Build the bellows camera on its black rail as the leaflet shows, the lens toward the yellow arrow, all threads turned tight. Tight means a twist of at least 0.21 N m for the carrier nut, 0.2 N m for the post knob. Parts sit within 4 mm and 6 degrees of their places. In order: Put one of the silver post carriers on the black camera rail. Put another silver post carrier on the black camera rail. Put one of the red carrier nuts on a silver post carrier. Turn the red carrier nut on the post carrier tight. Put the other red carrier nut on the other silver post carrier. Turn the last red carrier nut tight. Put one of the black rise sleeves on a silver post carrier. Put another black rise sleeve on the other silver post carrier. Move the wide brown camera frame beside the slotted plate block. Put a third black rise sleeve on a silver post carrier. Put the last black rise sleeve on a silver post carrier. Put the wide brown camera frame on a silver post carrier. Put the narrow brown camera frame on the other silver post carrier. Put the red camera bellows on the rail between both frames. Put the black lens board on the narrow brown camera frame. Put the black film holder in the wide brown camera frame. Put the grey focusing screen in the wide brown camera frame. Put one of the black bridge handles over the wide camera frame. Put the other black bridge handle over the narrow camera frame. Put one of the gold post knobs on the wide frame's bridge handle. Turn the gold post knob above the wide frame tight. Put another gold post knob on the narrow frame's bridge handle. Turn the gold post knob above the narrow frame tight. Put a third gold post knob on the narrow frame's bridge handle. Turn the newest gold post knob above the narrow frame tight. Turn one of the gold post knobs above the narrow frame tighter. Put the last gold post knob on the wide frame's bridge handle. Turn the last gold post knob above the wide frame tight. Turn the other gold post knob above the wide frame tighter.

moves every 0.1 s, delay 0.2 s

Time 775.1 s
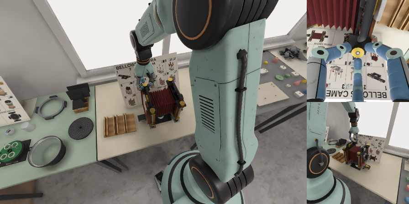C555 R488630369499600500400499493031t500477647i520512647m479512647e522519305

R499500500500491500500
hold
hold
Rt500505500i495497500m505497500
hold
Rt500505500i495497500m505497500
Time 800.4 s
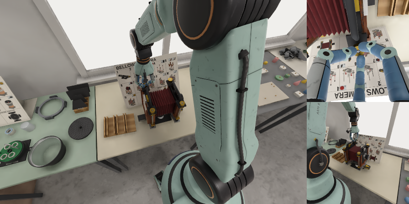C555 R488629369500600501409499541013t500489643i516500645m491513644e522518304

R500504500499508500500
R499504500500506500500
R499504500500506500500
R499504500500506500500
R499504500499506500500
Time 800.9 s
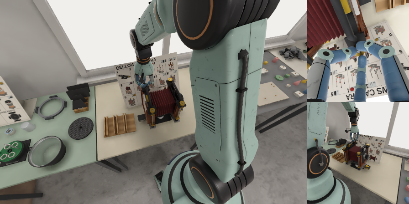C555 R488630369500600500418499558013t500489643i516496644m493515644e522518304

R499503500499510500500
R499503500500514500500
R499503500500516500500
R499503500500515501500t500518489i469498480
R499503501500509501500
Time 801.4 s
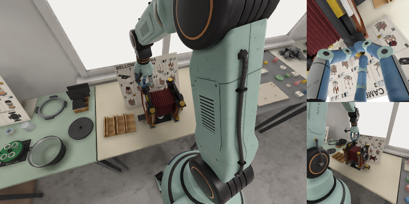C555 R488630369500600500430500571013t500490643i514492643m494517643e522518304

hold
hold
R499500501500500500500
hold
hold
hold
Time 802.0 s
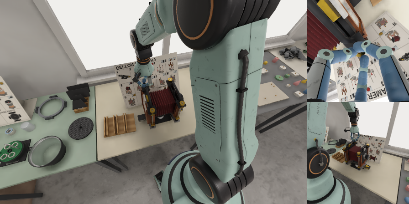C555 R488630369500600500438500579013t500491642i513492642m496518643e522518304

R500500500500500500500
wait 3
R500500500500499500500i472497481m520475480
R499501501500497500500t500514492i475499484m517476483
R498503501500494500500t500502498i487506494m506483493
R498503501500494501500t500490503i503515502m491492501
R499503501500495501500t500486504i509518505m486495504
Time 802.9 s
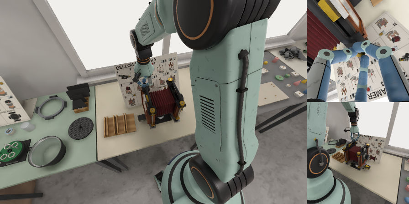C555 R488630369500600500437500578013t500491642i512491642m496518643e522518304

R500503500500496500500t500485505i510520506m484496504
R501503500500495500500t500487504i508513503m487498503
R500500500500491500500t500497501i501505501m491498501
R500499500500486500500t500502500i498501500m498499500
R500500500500474500500m502499500
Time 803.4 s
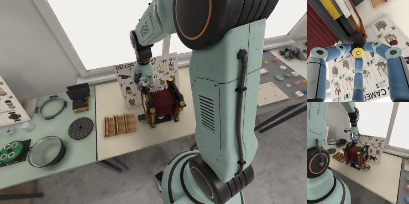C555 R488631369499600500430500571033t500475647i522511647m480513647e522518304

R500500500501463500500i499499500
R500500500501458499500m502500500
R500500500500457499500
R500501500500457500500
R500500500500460500500
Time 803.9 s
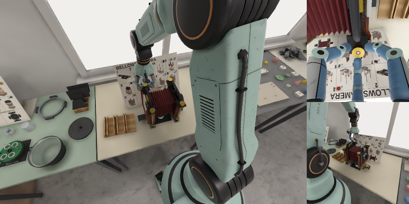C555 R488630369500600500403500525031t500477647i520512647m479511647e522518304

R500500500500475500500
hold
hold
hold
Rt500506500i495497500m505497500
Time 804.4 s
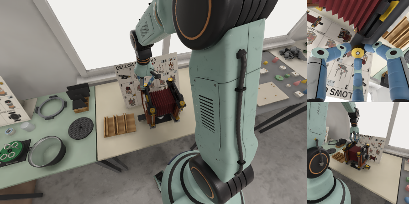C555 R488630369499600500404499471031t500477647i520512647m480512647e522519304

hold
Rt500506500i495497500m505497500
Rt500501499i495497499m501500499
Rt500506497i493496497m508496496
Rt500516492i481489489m521488488
Rt500521489i476486483m527484483
hold
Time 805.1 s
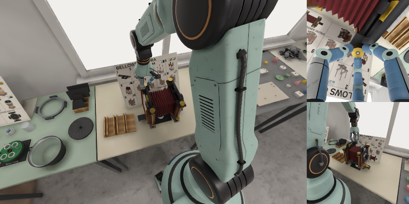C555 R488631369499600500404499471020t500483646i515508647m484509647e522519304

R500499499500503500500m525486484
R500499499500510500500m525487484
R500499499500514500500t500521489i475486483m527487483
R500499499500516500500t500523487i472485480m529484480
R500499499500516500500t500526485i468484476m531482477
R500499499500516500500t500527484i466484474m531480475
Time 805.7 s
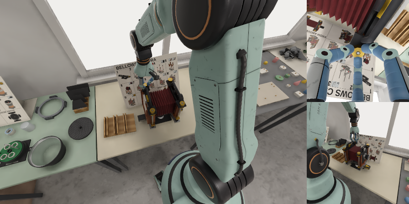C555 R488631369499600500401499486019t500483646i516507646m485510646e522519304

R500499499500516500500i466485474m530479475
R500499499500516500500t500524486i468488478m527478478
R500499500500516500500i468489477m529477476
R500500500500516500500t500525485i467491478m530475474
R500503501499516500500t500519488i469489478m529480477
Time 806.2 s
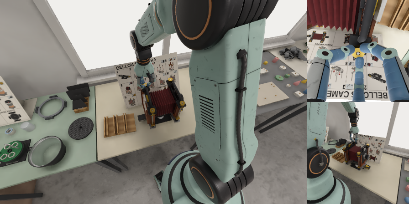C555 R488630369500600500401500513017t500485646i515503645m486512646e522518304

R500503500499516500500i469489477m528479476
R500503500500516500500
R500503499500516500500
R500503499499514500500
R499503499499510500500
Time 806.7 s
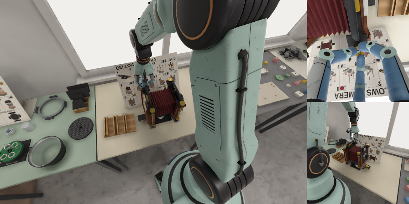C555 R488630369500600500410500544013t500490643i517499645m492513645e522518304

R499503498500507501500
R498503498500506501500
R498503498500506500500
R498503498500506500500
R497503498500506501500
